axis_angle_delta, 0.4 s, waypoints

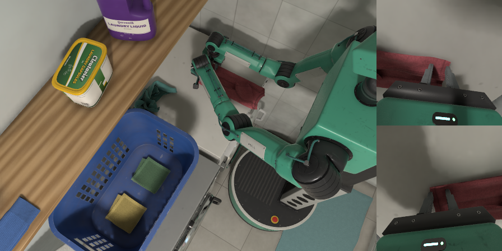R 636 -248 18, -1 0 -100, -100 3 1, 32. L 638 -146 22, 1 -18 -98, 100 -1 1, 31. Base. Camera 293 577 1403, 19 -31 -93, -87 -49 -2

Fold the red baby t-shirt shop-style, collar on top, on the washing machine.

right position: 0.1 0.0 -0.3
left position: 0.0 -0.1 -0.4
base: 0.0 0.0 0.0
